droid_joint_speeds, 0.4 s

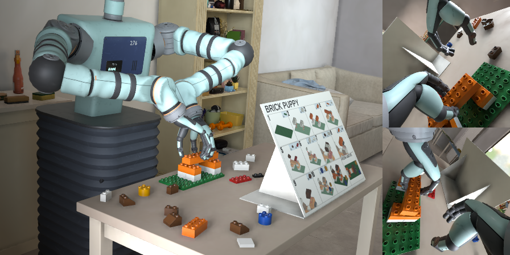R joints 69 57 -69 111 73 -58 45, 501 -94 102, 1 -1 -100, 69 72 0, 43, tips 13 11 104, 17 67 105, 3 67 105. L joints 90 33 -97 112 65 -93 138, 454 6 70, 1 1 -100, -100 5 -1, 26, tips 12 -17 104, 18 -56 106, 4 -56 106. Torso joints 215. Base. Camera 1331 -1106 467, -62 75 -22, 76 65 5

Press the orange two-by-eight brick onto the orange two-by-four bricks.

[0.00, 0.00, 0.00, 0.00, 0.00, 0.00, 0.00, 0.46, 0.000, 0.000, 0.000, 0.000, 0.000, 0.000, 0.000, 0.000, 0.000, 0.00, 0.00, 0.00, 0.00, 0.00, 0.00, 0.00, 0.87, 0.005, -0.028, -0.017, -0.001, 0.015, -0.009, 0.000, 0.010, -0.005, 0.000, 0.000, 0.000, 0.000]
